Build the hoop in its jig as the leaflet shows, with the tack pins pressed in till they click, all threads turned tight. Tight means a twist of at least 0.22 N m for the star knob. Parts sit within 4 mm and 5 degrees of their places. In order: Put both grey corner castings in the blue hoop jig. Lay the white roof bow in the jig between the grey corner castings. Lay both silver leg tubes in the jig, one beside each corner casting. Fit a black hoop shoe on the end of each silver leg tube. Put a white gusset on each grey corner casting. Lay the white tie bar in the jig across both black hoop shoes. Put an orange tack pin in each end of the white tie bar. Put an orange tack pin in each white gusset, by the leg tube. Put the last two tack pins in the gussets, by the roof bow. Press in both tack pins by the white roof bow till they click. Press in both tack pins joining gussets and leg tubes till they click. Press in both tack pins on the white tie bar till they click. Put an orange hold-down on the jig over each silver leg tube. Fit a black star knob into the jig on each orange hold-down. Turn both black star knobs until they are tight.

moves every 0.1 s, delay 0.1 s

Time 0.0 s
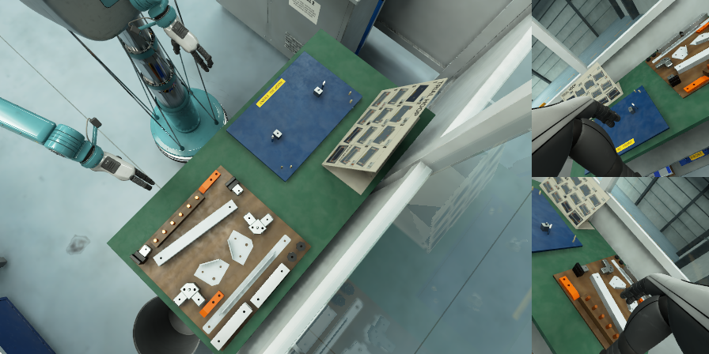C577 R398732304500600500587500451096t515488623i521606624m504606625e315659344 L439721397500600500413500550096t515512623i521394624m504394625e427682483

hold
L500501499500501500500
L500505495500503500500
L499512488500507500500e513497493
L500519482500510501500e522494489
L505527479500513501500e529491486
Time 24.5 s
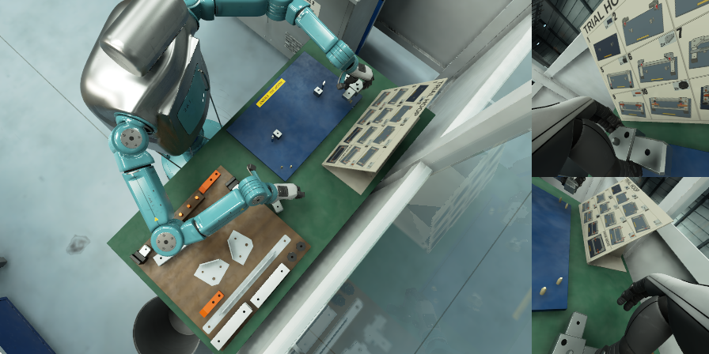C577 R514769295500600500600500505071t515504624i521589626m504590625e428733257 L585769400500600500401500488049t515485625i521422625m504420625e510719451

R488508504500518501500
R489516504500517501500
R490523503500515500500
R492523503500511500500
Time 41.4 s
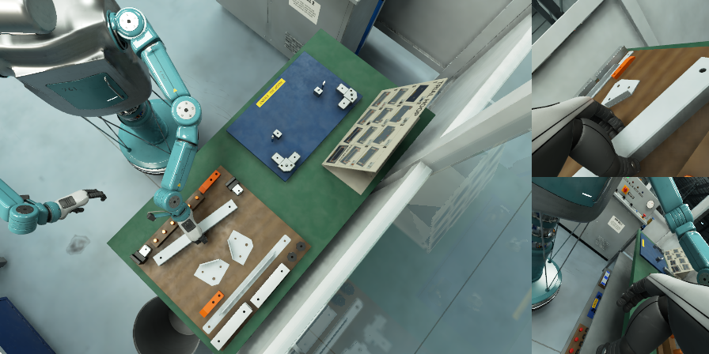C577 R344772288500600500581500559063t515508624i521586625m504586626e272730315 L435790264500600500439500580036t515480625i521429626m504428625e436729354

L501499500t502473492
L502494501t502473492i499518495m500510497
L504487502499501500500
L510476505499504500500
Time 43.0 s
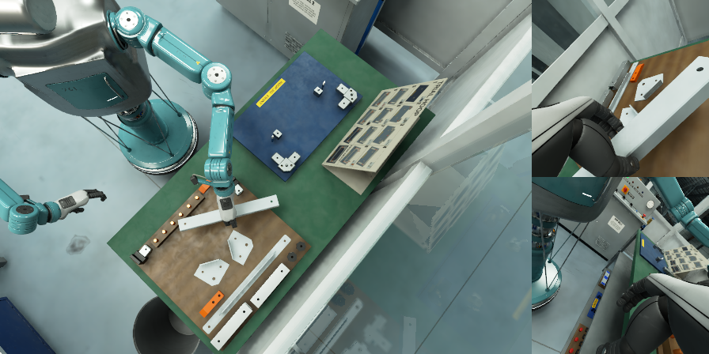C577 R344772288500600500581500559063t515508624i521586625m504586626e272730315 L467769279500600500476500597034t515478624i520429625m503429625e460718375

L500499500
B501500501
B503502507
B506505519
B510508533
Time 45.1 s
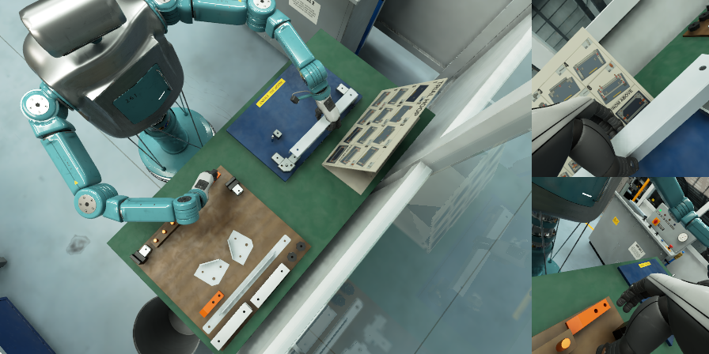C577 R446772302500600500534500594063t515508624i521586625m504586626e372730284 L553769363500600500426500567034t514478624i521429625m504428626e494718439

hold
L499504502500501500500
L498509503
L499518503500501500500
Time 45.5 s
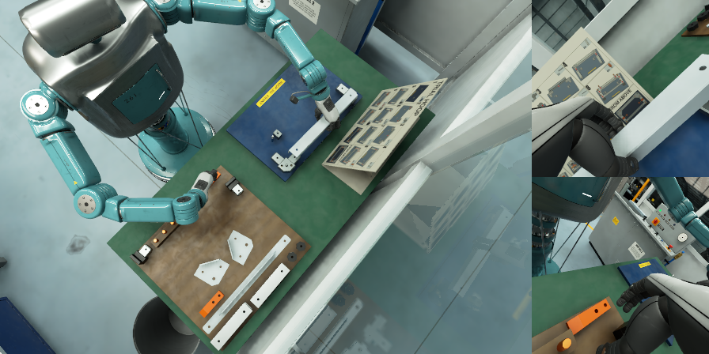C577 R446772302500600500534500594063t515508624i521586625m504586626e371730284 L553770363500600500426500568034t514478624i521429625m504428626e494719439

L500523501
L500520500t503473492m500511496
L500512500
L500505500
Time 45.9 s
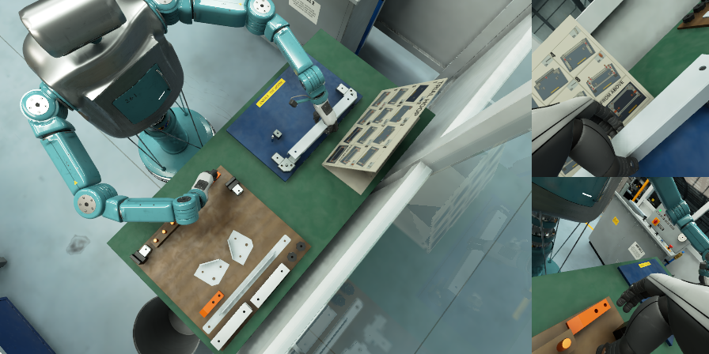C577 R446772302500600500534500594063t515508624i521586625m504586626e372730284 L553778364500600500427500568034t514478624i521429625m504429626e493722439

hold
hold
hold
L498497499500499500500
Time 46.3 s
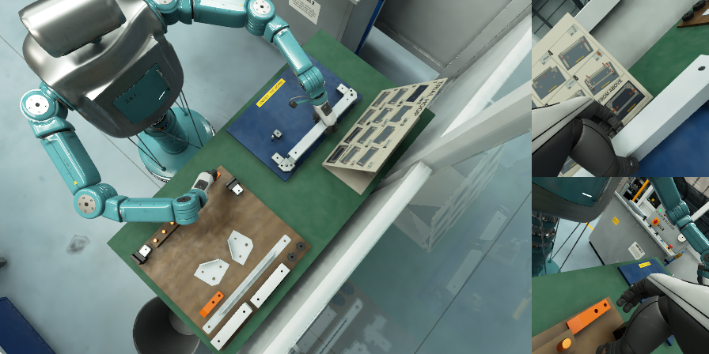C577 R446772302500600500534500594063t515508624i521586625m504586626e372730284 L553779364500600500427500568034t515478624i521429625m504429625e493723439

L497497498499498500500
L498501498499498501500
L499506500499499501500
L501506501
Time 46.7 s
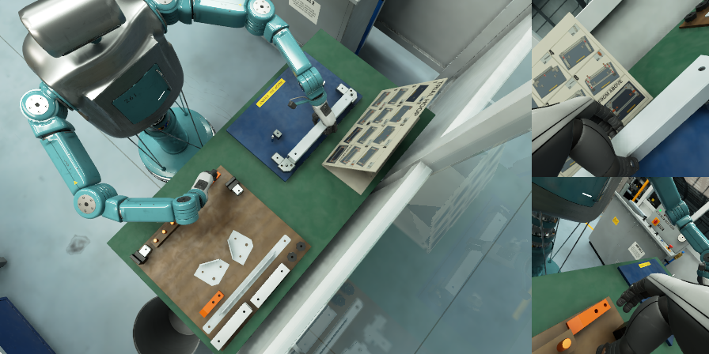C577 R446772302500600500534500594063t515508624i521586625m504586626e372730284 L552780363499600499425500566034t515478624i521429625m504429625e493724439

L502504503
L501505502501500499500
L500508501502500498500
L499510499502500498500
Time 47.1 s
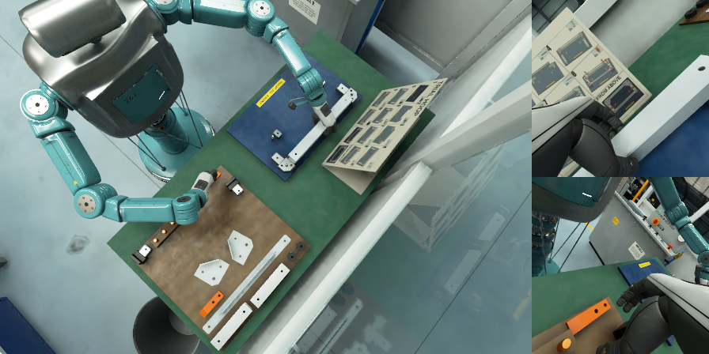C577 R446772302500600500534500594063t515508624i521586625m504586626e372730284 L552783364500600500425501566034t515478624i521429625m504429625e493725439

L499509499502500499500
L500505499
hold
hold
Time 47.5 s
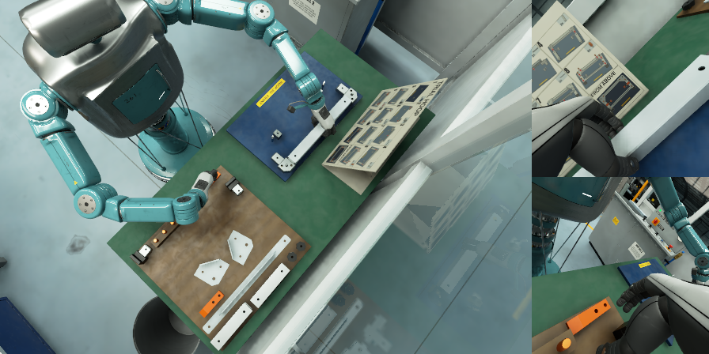C577 R446772302500600500534500594063t515508624i521586625m504586626e372730284 L552786363501600502425500566034t515478624i521429625m504429625e493726438

hold
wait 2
L499498500
hold
hold
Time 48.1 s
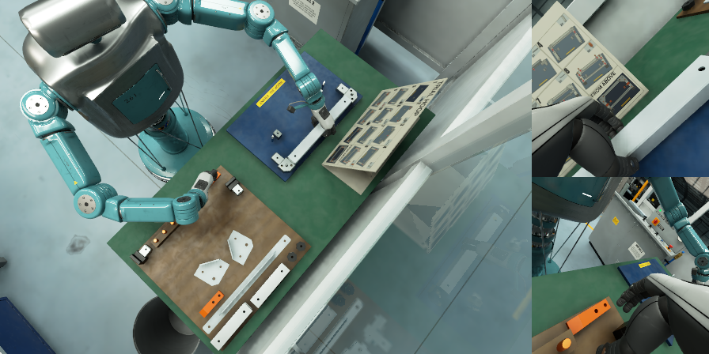C577 R446772302500600500534500594063t515508624i521586625m504586626e372730284 L552786363501600501425500566034t515478624i521429625m504429625e493726438

hold
L500502500
L499505500
L499506500
L500506500
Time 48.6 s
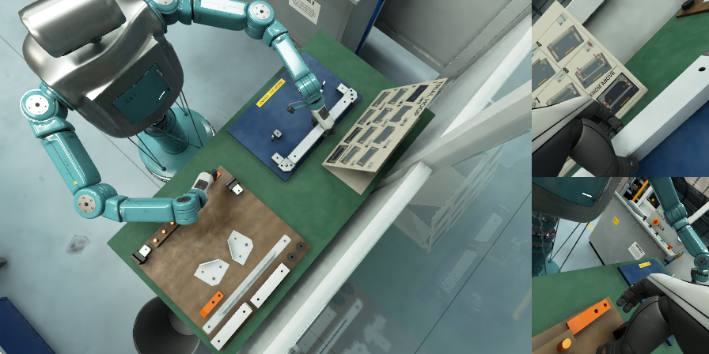C577 R446772302500600500534500594063t515508624i521586625m504586626e372730284 L552787363501600501425500566034t515478624i521429625m504429625e493726438

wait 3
L500500500t501486497i500509498m500505499
Lt499500500i500501500m500501500
Lt500501500i500499500m500499500
Lt500501500i500498500m500498500
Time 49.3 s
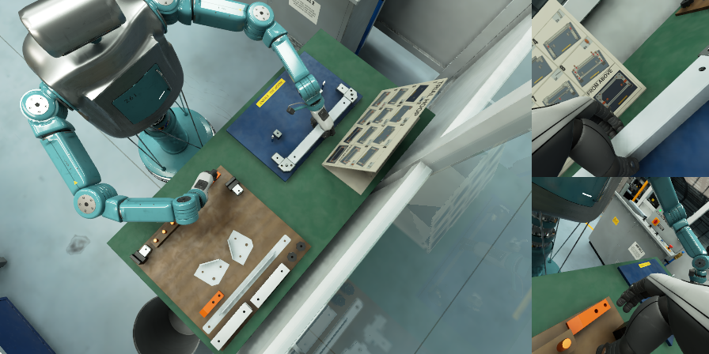C577 R446772302500600500534500594063t515508624i521586625m504586626e372730284 L552789363501600501425500566037t514480624i521429625m504428626e492727437

Lt500501500i500498500m500498500
Lt500502500i500497500m500497500
Lt500507500i500493500m500494500
Lt501505500i500495500
hold
Lt501500500
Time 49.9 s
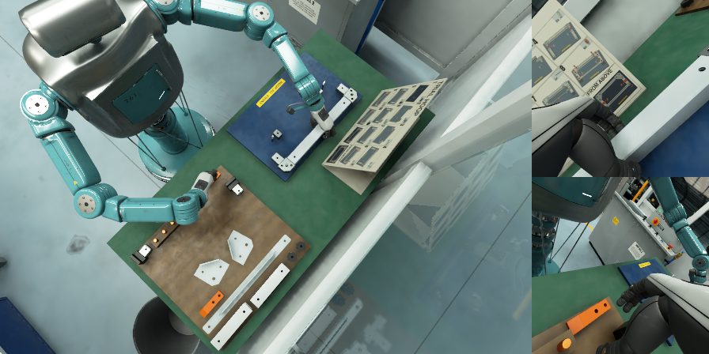C577 R446772302500600500534500594063t515508624i521586625m504586626e372730284 L552789363501600501425500566049t515486625i521422625m504422626e492727437

R499500498500501500500t500505500i500495500m500495500 L500497500
R498500495500503500500 L500492500
R497500490500507500500t501500500i501500500m500499500 L499483500t500501500i500498500m500498500
R495499483500512500500t500507500i500496500m500498500 L499473498500499500500
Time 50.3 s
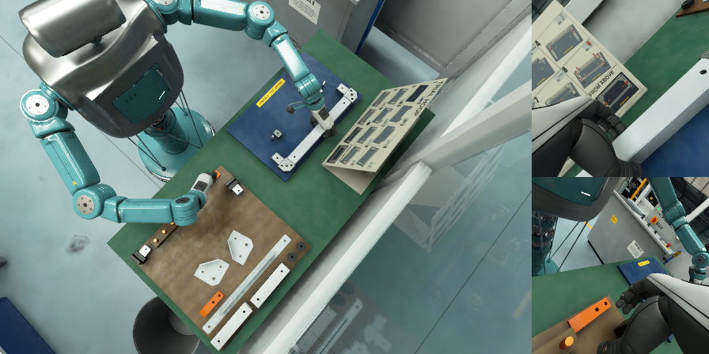C577 R446772301500600500537500593055t515512624i521582625m504582626e371731284 L552786363501600501425500566050t515486625i521421625m504421626e492726438

R493499478500516500500t500501500i500499500 L499468494500497500500e503484499
R492500475500518500500t500505500i500496500m500497500 L497469488500493500500
R492501474500518500500t500498500i501500500m500499500 L496476481500489500500
R492500474500519500500i500501500 L495487475500486500500
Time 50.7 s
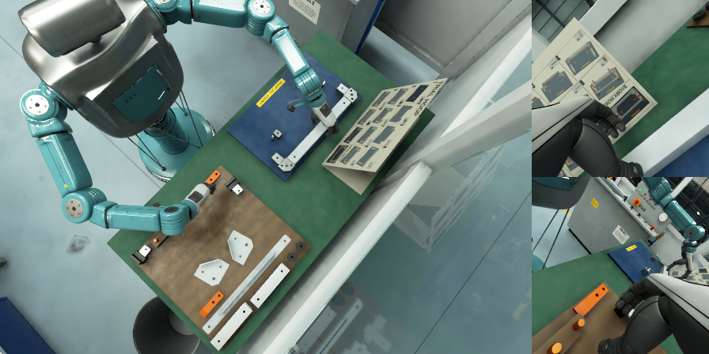C577 R442772290500600500560500580050t515515625i521580626m504580626e361731280 L551773359501600501419500559052t515487625i521420625m504419626e494720435

R492500473500519500500i500501500 L494494472500485500500
R492500473500518500500 L493498471499484501500
R492500474500518500500 L494500472499484500500
R492500474500519500500 L495500475500486500500
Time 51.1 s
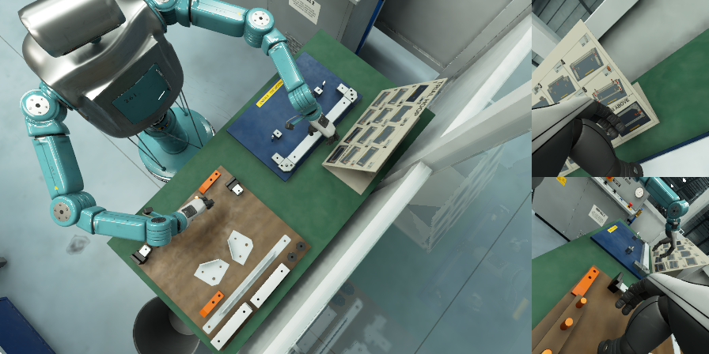C577 R439772280500600500578500563053t515513625i521581625m504580626e355731278 L548771348500600500409500541052t515487625i521420625m504419626e493720425

R492500474500519500500 L496500481500489500500
R491500474499519500500 L497500488500493500500
R491500474499518500500 L499500494500496500500
R492500474500518500500e485495497 L499500497
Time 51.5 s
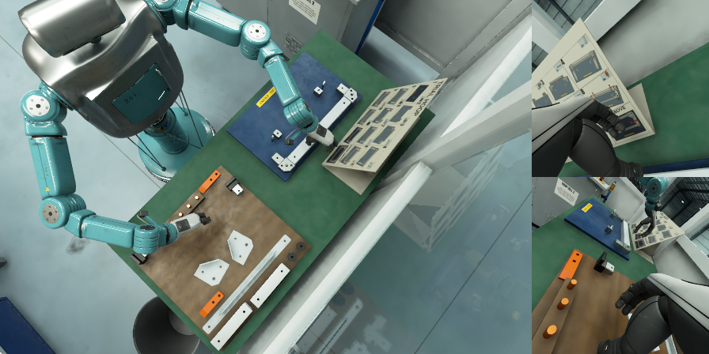C577 R436772268500600500592500538053t515513625i521581625m504580626e348730277 L547771341500600501404499527052t515487625i521420625m504419626e490720413

R492500474500519500500
R492499473500519500500
R492499473500518499500
R492500474500518499500
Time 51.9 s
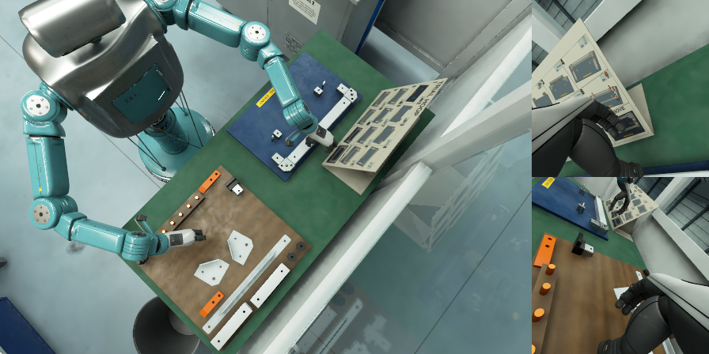C577 R432771257500600500599500512053t515513625i521581625m504580626e342728276 L547771340500600500404500527052t515487625i521420625m504419626e490720412

R492501474499519500500
R492500474499519500500
R492500474500519500500
R492500473500518500500
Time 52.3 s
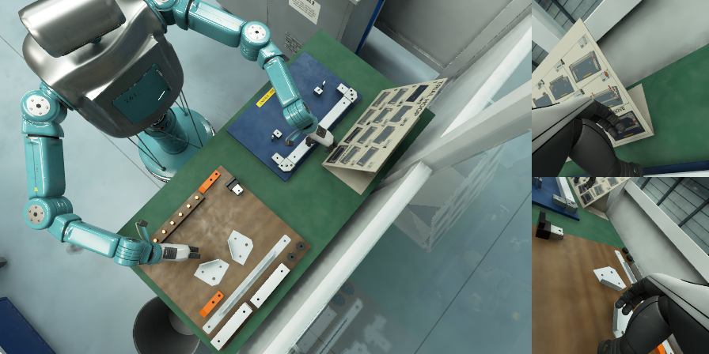C577 R429772244500600500598500480053t515513625i521581625m504580626e339728275 L547771340500600500404500527052t515487625i521420625m504419626e490720412

R492500474500518500500
R492500476500517500500
R494500481499514500500
R496499487499509500500
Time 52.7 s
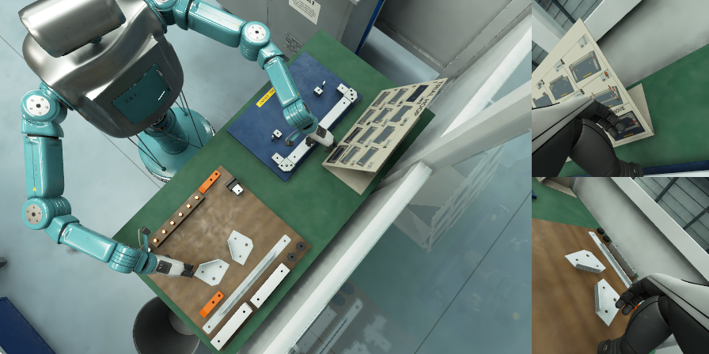C577 R426772235500600501591500459053t515513625i521581625m504580626e338727275 L547771340500600500404500527052t515487625i521420625m504419626e490720412

R498500493500505500500
hold
hold
hold
R500500500
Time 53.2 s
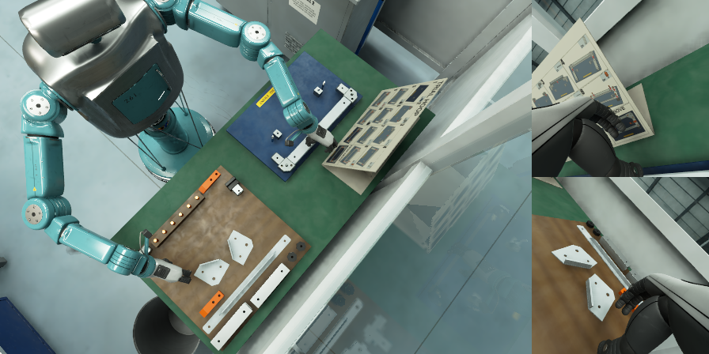C577 R425772233500600500588500453053t515513625i521581625m504580626e339727275 L547771340500600500404500527052t515487625i521420625m504419626e490720412

B500500499
B505497492
B513493478
B521488463
B529483450
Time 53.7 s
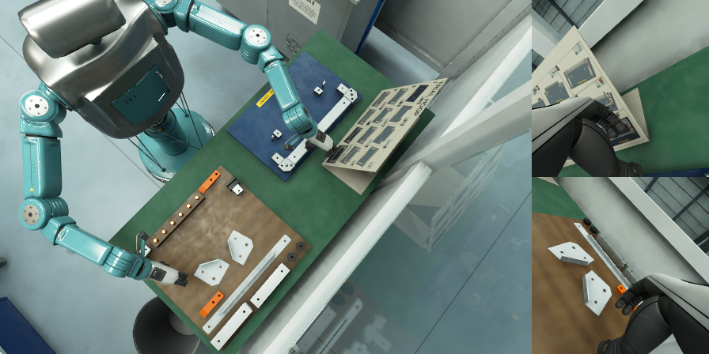C577 R420771229500600500587500451053t515513625i521581625m504580626e336727273 L546771333500600500405500530052t515487625i521420625m504419626e491720406

B535480441
L500500499 B538478434
B539476431
B539476432
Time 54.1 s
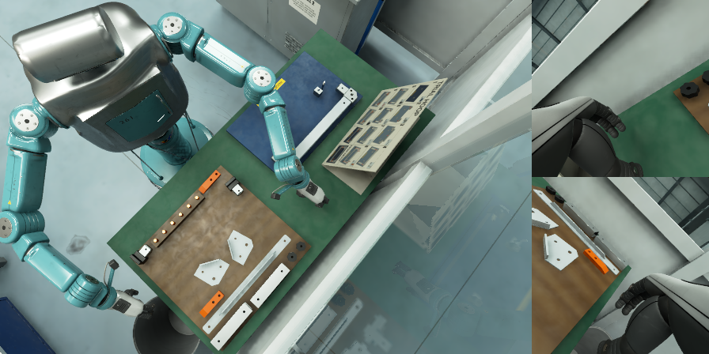C577 R393772205500600500577500436053t515513625i521581625m504580626e317727264 L535771285500600500411499546052t515487625i521420625m504419626e493720367

B536478437
B531482445
B525486455
B518490468
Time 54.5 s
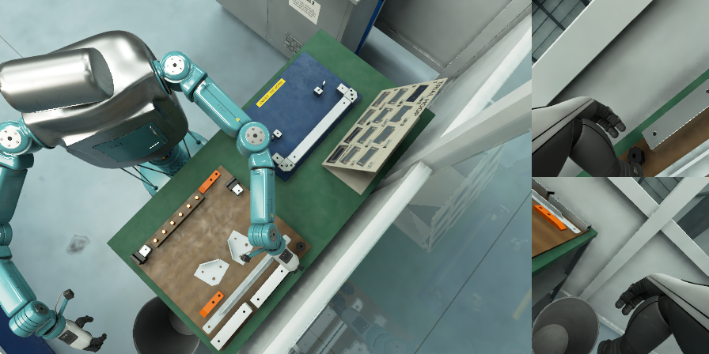C577 R357772184501600500563500422053t515513625i521581625m504580626e295727258 L512771235500600501422499563052t515487625i521420625m504419626e488720324

R501499501500500501500 B510494484
hold
hold
R500499501
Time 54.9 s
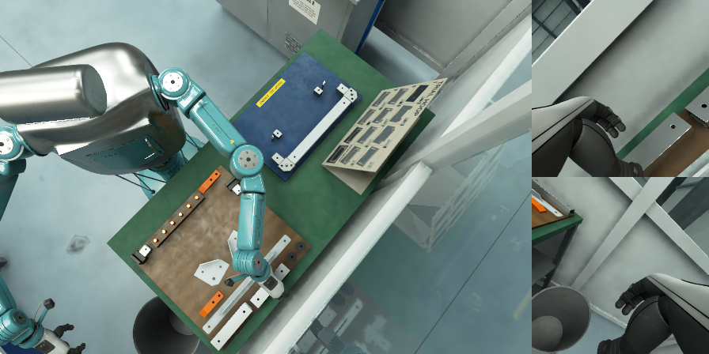C577 R346772180500600500558500418053t515513625i521581625m504580626e288727257 L503771221500600501426500567052t515487625i521420625m504419626e485720311

hold
hold
hold
hold
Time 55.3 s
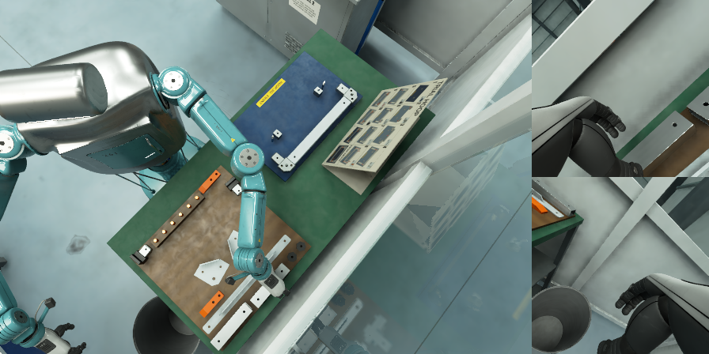C577 R346772180500600500558500418053t515513625i521581625m504580626e288727257 L503771221500600501426500567052t515487625i521420625m504419626e485720311

R498500501500503500500 L505506502500499500500
R496500502500506500500 L510513505500498500500
R495500502500507500500 L509515505
R495500502500506500500 L504513502
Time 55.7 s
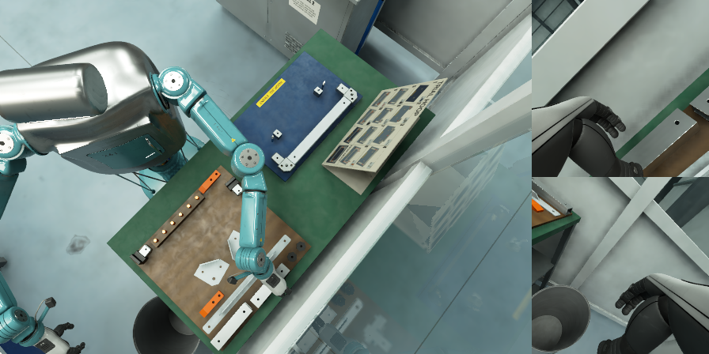C577 R345772180500600500554500416053t515513625i521581625m504580626e287727257 L505774222500600501425500566052t515487625i521420625m504419626e485721312

L501508500499500500500
R499500500500501500500
hold
hold
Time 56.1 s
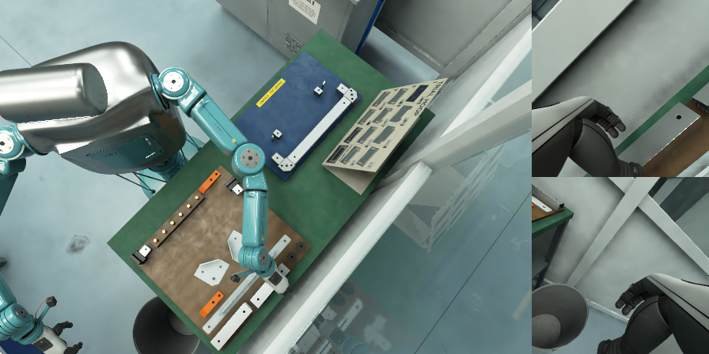C577 R344772181500600500550500413053t515513625i521581625m504580626e286727258 L507777223500600500425500566052t515487625i521420625m504419626e485723313

hold
hold
L500501501
hold
hold
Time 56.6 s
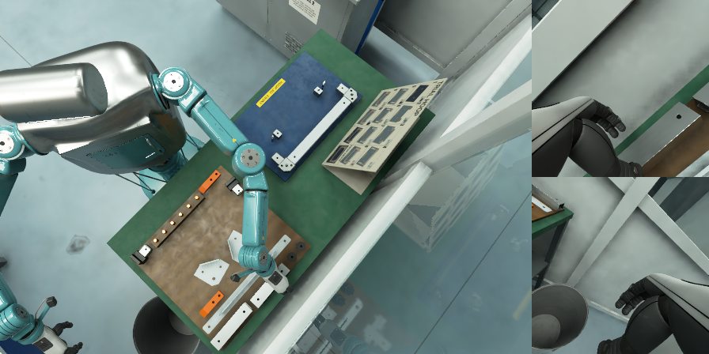C577 R344772181500600500550500413053t515513625i521581625m504580626e286727258 L507778223500600500425500566052t515487625i521420625m504419626e485723313

hold
L501503499
L501507499
L500514499501501500500
L500519499
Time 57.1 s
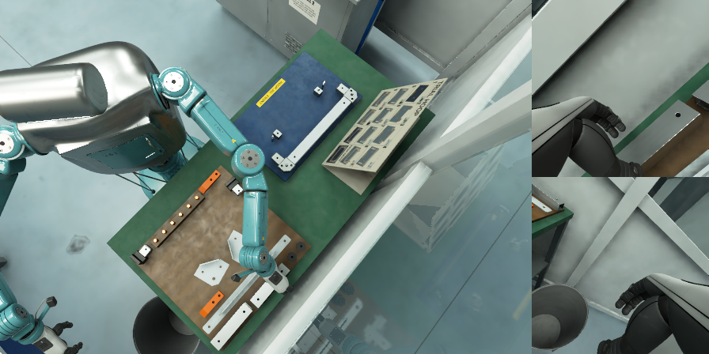C577 R344771181500600500550500413053t515513625i521581625m504580626e286727258 L507780223500600500425500566052t515487625i521420625m504419626e485723312

L500521500
L500521500
L501515500
L500509500
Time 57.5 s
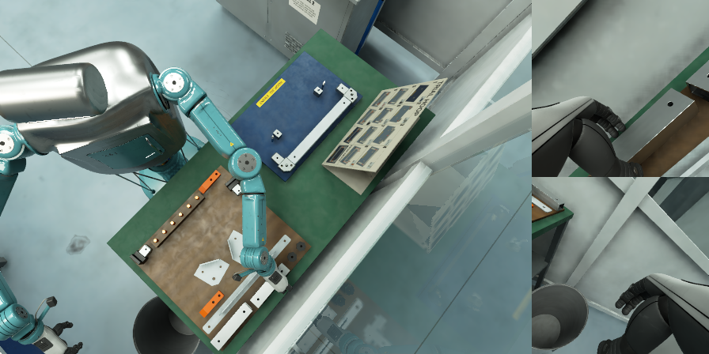C577 R344771181500600500550500413053t515513625i521581625m504580626e286727258 L507789223500600501426499567052t515487625i521420625m504419626e482727311

L500504500
hold
hold
Lt500497500i500503500m500503500
Lt500491500i500508500m500509500
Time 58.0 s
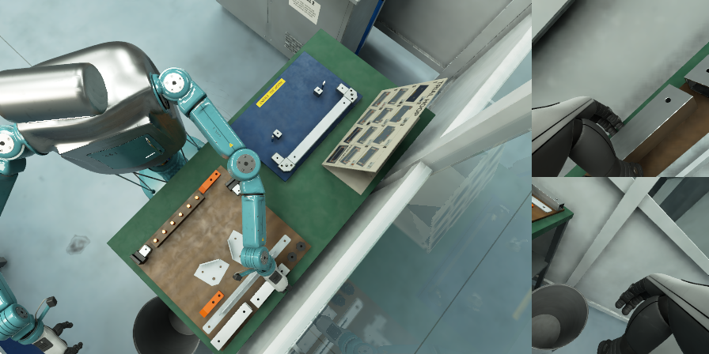C577 R344771181500600500550500413053t515513625i521581625m504580626e286727258 L507790223500600501426499567052t515487625i521420625m504419626e481728311

Lt500488500i500512500m500513500
Lt500488500i500512500m500513500
Lt500499499i500501499m501500499
Lt501488497i499505498m501502498
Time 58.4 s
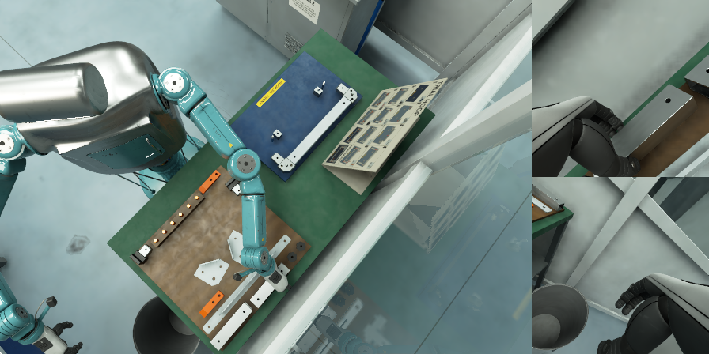C577 R344771181500600500550500413053t515513625i521581625m504580626e286727258 L507790223500600501426500567036t515480625i522429626m503429627e481728311

Lt502477494i499511497m501505497
Lt502473492i499516496m500508497
L500498500t502475493m500509497
R500500497500502500500 L500493501t502474492i499519495m500511497
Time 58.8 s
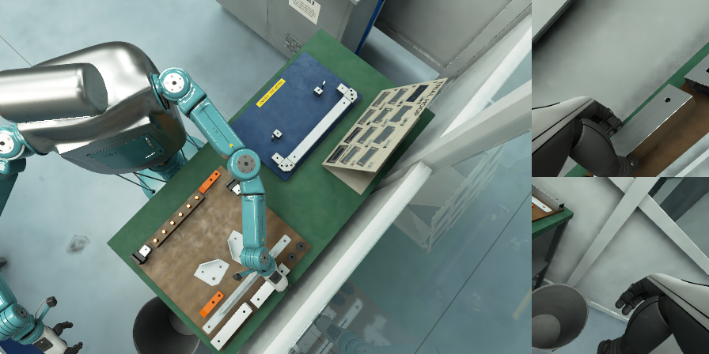C577 R344772181500600500550500413053t515513625i521581625m504580626e286727258 L507790223500600501426499567035t515477624i521428625m504427625e481728311

R500500493500504500500 L501484504499499500500
R500500491500505500500 L504472513500497500500
R500500491500505500500 L507462523500494500500e527483523
R500500495499503500500 L510461535500492500500e532480531
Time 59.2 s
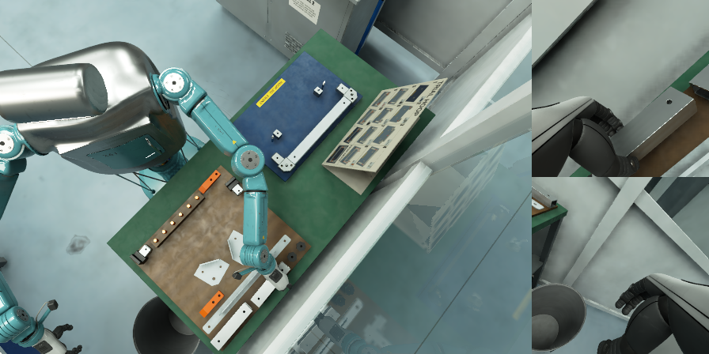C577 R344772178500600500545500411053t515513625i521581625m504580626e288727257 L508784225500600500424500565034t515478624i521429625m504428625e486726314

L513466543500490500500
L514477550500488501500
R500500500 L515487553501487501500
L516495555501487501500
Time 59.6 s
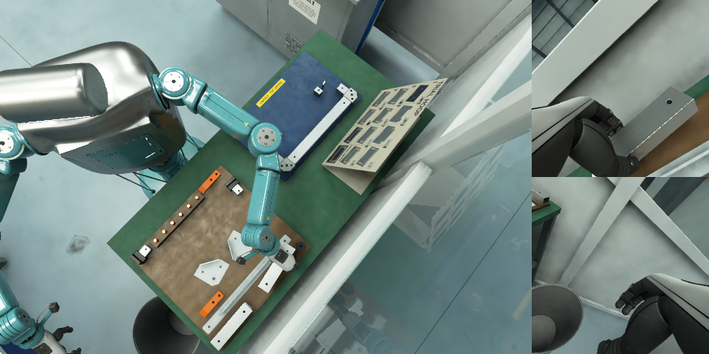C577 R344772177500600499543500410053t515513625i521581625m504580626e289727256 L513770242501600499416501554034t515478624i520429625m504428625e499720330

L516498556501487501500
L516499556501487500500
L516500556501487500500
L517500556500487501500
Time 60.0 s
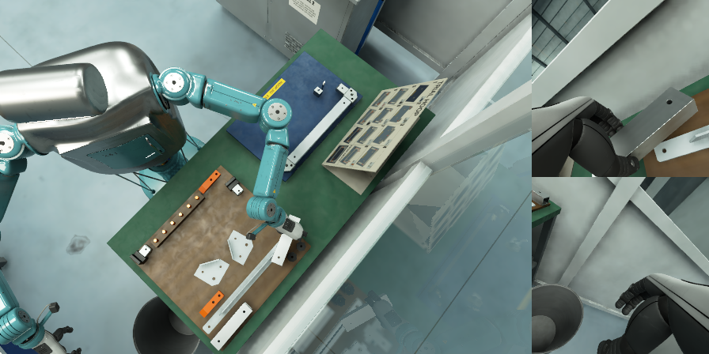C577 R344772177500600499543499410053t515513625i521581625m504580626e289727256 L519769266501600500407501537034t515478624i520429625m504428625e506719348

L517500556500487501500
L516500556501487500500
L516500555501487500500
L515500552500488500500
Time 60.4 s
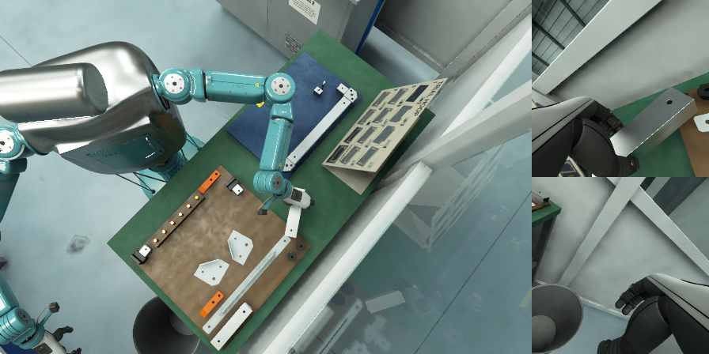C577 R344772177500600499543499410053t515513625i521581625m504580626e289727256 L527769292501600500401501517034t515478624i520429625m504428625e508714372

L513499546500490501500
L509499533501492501500
L506500520501495500500
L503500508
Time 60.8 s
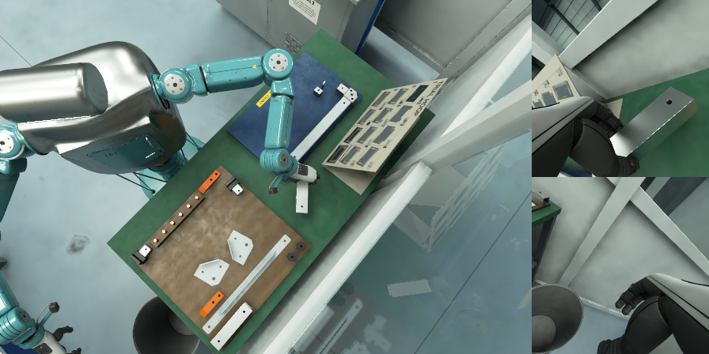C577 R344771177500600499543499410053t515513625i521581625m504580626e289727256 L532769310500600500400500503034t515478624i520429625m504428625e506710384

hold
L500499500
hold
B500500501
B500501507
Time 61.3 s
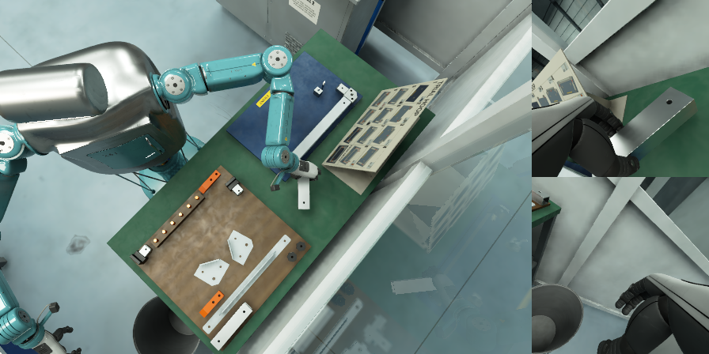C577 R344772177500600499543500410053t515513625i521581625m504580626e289727256 L532769311500600501400500502034t515478624i520429625m504428625e506710384

B501502518
B501504531
B502505544
B502506554
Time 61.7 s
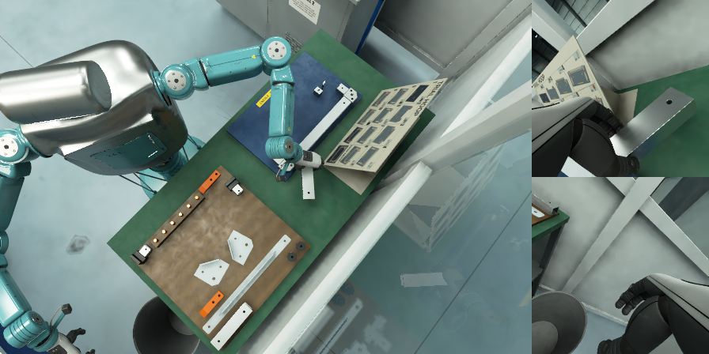C577 R358772175500600500549500413053t515513625i521581625m504580626e296727252 L536769323500600501400500495034t515478624i520429625m504428625e506710391

B503507562
B503508568
L500500500 B503508571
B503508573
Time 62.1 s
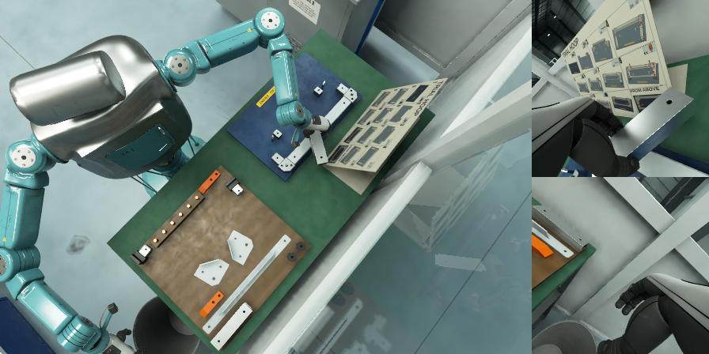C577 R399772177500600500566500425053t515513625i521581625m504580626e321727240 L544769356500600501403500475034t515478624i520429625m504428625e501710417

B503508572
B503508568
B503507562
B503506554
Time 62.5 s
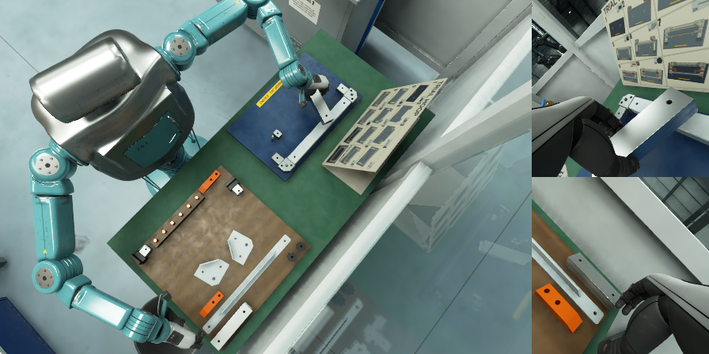C577 R442772188500600500581500441053t515513625i521581625m504580626e353727232 L545769395500600500411500455034t515478624i520429625m504428625e489710444

B502505545
B501504533
B501502521
hold
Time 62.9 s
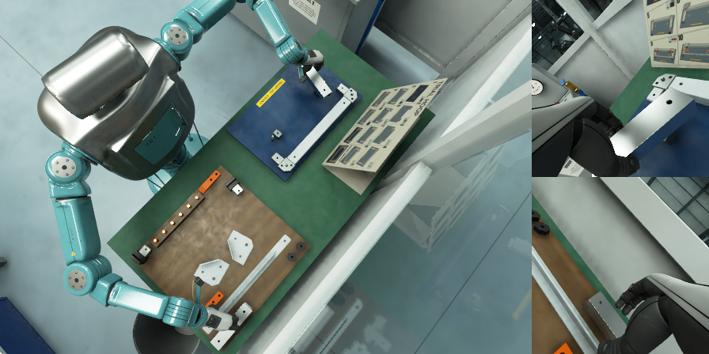C577 R466771198500600499587500451053t515513625i521581625m504580626e374727231 L541769417500600500417500444034t515478624i520429625m504428625e479710461

hold
hold
hold
hold
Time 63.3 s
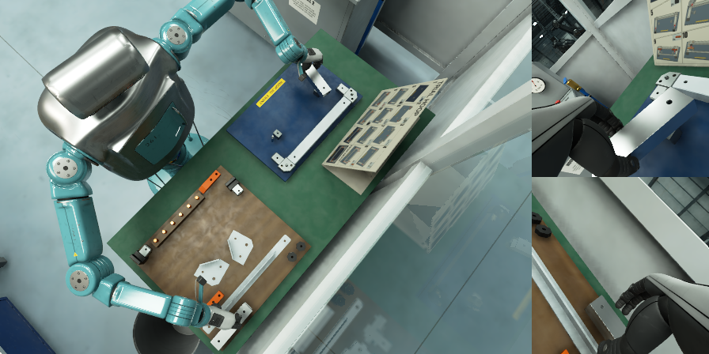C577 R467772199500600499588500452053t515513625i521581625m504580626e376727231 L541769417500600501418500443034t515478624i520429625m504428625e478710462

Lt501473492m500509498
hold
hold
R503500496500503500500 L504499507500497500500
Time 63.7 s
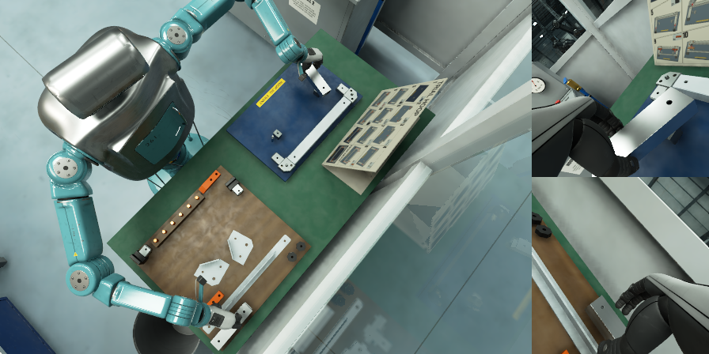C577 R467772199500600500588499452053t515513625i521581625m504580626e376727231 L541769417500600501418500443034t514478624i520429625m504428625e478710462

R507501491500507500500 L509499515500493500500
R512504484500511500500 L517500527499489500500
R515509479500514500500 L521500534499486500500
R514513481500513500500 L518499529500488499500
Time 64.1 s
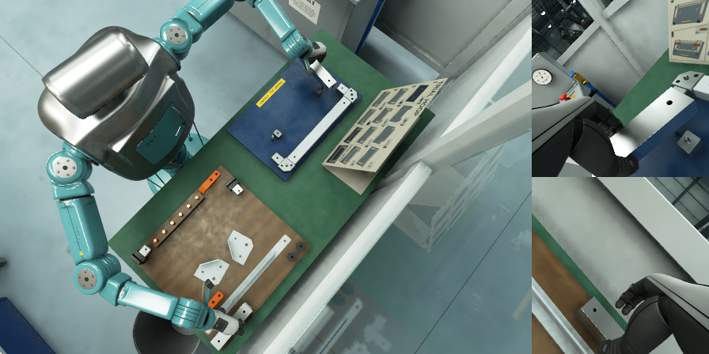C577 R470773194500600500581500442053t515513625i521581625m504580626e381727232 L546769426499600500425499434034t514478624i520429625m503428625e477710462

R509515487500509500500 L511499518500492499500
R504510494 L505499509500496499500
R501503498499502500500
hold
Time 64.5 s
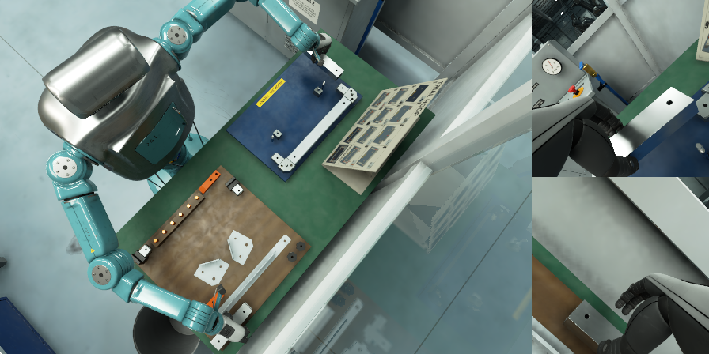C577 R474778189500600500574500433053t515513625i521581625m504580626e389728235 L551769433500600500432500426034t514478624i520429625m503428625e478710462

hold
R500503500500499500500
R499508500
R499514500
